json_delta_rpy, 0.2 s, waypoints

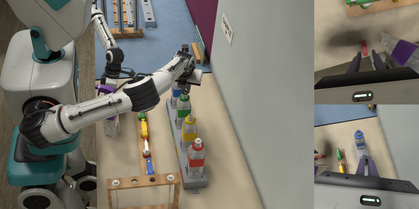R 553 106 253, 19 44 -88, 92 -38 0, 11. L 227 234 62, -21 -18 -96, -5 -98 19, 42. Base. Camera 268 -1012 1241, 11 72 -68, 99 -13 2

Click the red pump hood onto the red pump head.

{"right": {"position": {"x": 0.4, "y": -0.9, "z": -2.0}, "grip": 0.22}, "left": {"position": {"x": 0.0, "y": 0.0, "z": -12.0}}, "base": {"forward": -0.1, "left": 0.0, "turn_left": 0.0}}
